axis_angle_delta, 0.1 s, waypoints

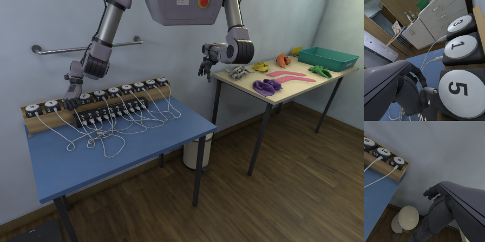R 190 -250 205, 0 0 -100, 100 0 0, 96, tips 15 -12 123, 26 105 124, 5 106 125, -16 106 122, -40 102 103. L 203 523 100, -5 -9 -99, 82 -57 1, 0, tips 12 -38 107, 21 -54 110, 5 -45 62, -12 -43 55, -28 -40 51. Base. Camera -948 399 695, 77 -34 -54, -38 -92 4

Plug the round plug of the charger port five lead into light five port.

right position: 0.0 -0.1 0.0
left position: 0.7 0.1 0.0; rotation: 0.46 -0.89 -0.10 0.4; thumb: 0.4 -0.8 -0.3; index: -0.1 0.9 -0.6; middle: 0.0 0.0 0.0; ring: 0.0 0.0 0.0; little: 0.0 0.1 0.1
base: 0.0 0.1 0.0
